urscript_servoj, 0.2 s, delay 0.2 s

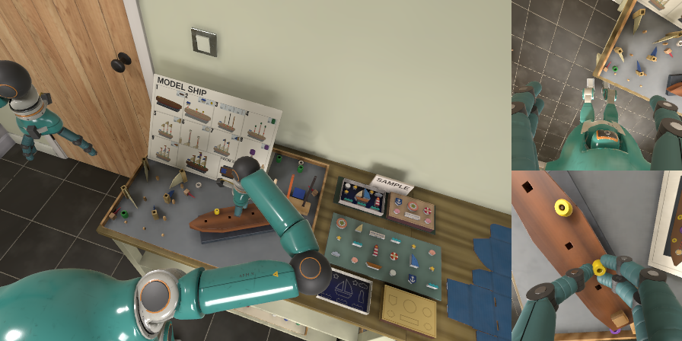R joints 133 119 -103 123 102 -84 49, 385 -423 913, 5 2 -100, 94 -33 5, 4, tips 0 -12 145, 12 13 147, -12 8 146. L joints 140 48 -61 86 -63 115 -11, 438 45 1148, 0 0 -100, 0 -100 0, 126, tips 0 75 145, 12 -74 147, -12 -74 147. Torso joints 377. Base. Camera -85 -364 1839, 55 -11 -83, -7 -99 8
servoj([2.3265, 2.0713, -1.8014, 2.1423, 1.7772, -1.4699, 0.8583]) # right
rq_move(246) # right
set_thumb([0.000, -0.012, 0.145]) # right
set_index([0.012, 0.013, 0.147]) # right
set_middle([-0.012, 0.008, 0.146]) # right
servoj([2.4469, 0.8341, -1.0633, 1.4965, -1.0945, 2.0128, -0.1838]) # left
rq_move(0) # left
set_thumb([0.000, 0.075, 0.145]) # left
set_index([0.012, -0.074, 0.147]) # left
set_middle([-0.012, -0.074, 0.147]) # left
set_torso([0.377])
set_base([0.000, 0.000, 0.0000])

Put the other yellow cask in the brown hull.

servoj([2.3188, 2.0712, -1.8069, 2.1457, 1.7706, -1.4577, 0.8586]) # right
rq_move(255) # right
set_thumb([0.000, -0.006, 0.143]) # right
set_index([0.012, 0.005, 0.144]) # right
set_middle([-0.012, 0.006, 0.146]) # right
set_base([0.000, 0.000, -0.0001])
